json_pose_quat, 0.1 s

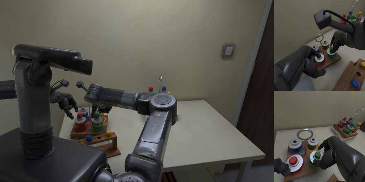R 544 143 125, 8 37 -92, 98 -20 0, 27, tips 16 17 124, 16 74 126, 6 44 66, -10 41 58, -22 39 53. L 444 209 167, 11 -38 -92, -96 -28 0, 29, tips 15 -16 124, 16 -77 126, 6 -44 74, -10 -40 66, -22 -39 60. Base. Camera -221 -315 649, 87 28 -41, 32 -95 3
{"right": {"position": [0.544, 0.143, 0.125], "rotation": [0.123, -0.758, -0.622, -0.151], "gripper": 0.027, "thumb": [0.016, 0.017, 0.124], "index": [0.016, 0.074, 0.126], "middle": [0.006, 0.044, 0.066], "ring": [-0.010, 0.041, 0.058], "little": [-0.022, 0.039, 0.053]}, "left": {"position": [0.444, 0.209, 0.167], "rotation": [0.119, 0.783, -0.589, 0.161], "gripper": 0.029, "thumb": [0.015, -0.016, 0.124], "index": [0.016, -0.077, 0.126], "middle": [0.006, -0.044, 0.074], "ring": [-0.010, -0.040, 0.066], "little": [-0.022, -0.039, 0.060]}, "base": [0.000, 0.000, 0.000]}

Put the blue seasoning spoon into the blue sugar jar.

{"right": {"position": [0.547, 0.139, 0.145], "rotation": [0.121, -0.764, -0.616, -0.152], "gripper": 0.030, "thumb": [0.015, 0.016, 0.124], "index": [0.015, 0.078, 0.126], "middle": [0.006, 0.043, 0.072], "ring": [-0.010, 0.038, 0.062], "little": [-0.021, 0.040, 0.057]}, "left": {"position": [0.422, 0.172, 0.163], "rotation": [0.139, 0.731, -0.650, 0.153], "thumb": [0.016, -0.016, 0.124], "index": [0.015, -0.077, 0.126], "middle": [0.006, -0.044, 0.073], "little": [-0.021, -0.039, 0.060]}}
